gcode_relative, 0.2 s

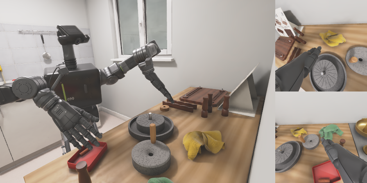R 470 -11 162, -33 59 -74, 94 18 -29, 30, tips 55 104 75, 26 143 97, 4 154 101, -18 145 97, -40 122 85. L 454 289 176, -7 -35 -93, -39 -85 35, 30, tips 56 -104 74, 27 -144 97, 4 -153 102, -18 -145 97, -40 -123 85. Base. Camera 973 -73 416, -84 46 -29, 50 86 -7

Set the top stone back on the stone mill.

T1 G91 G1 X5.9 Y5.4 Z14.7 A2.6 B5.8 C-4.8 S29.9
T2 G91 G1 X9.2 Y-2.6 Z11.1 A-5.9 B1.3 C0.7 S29.7
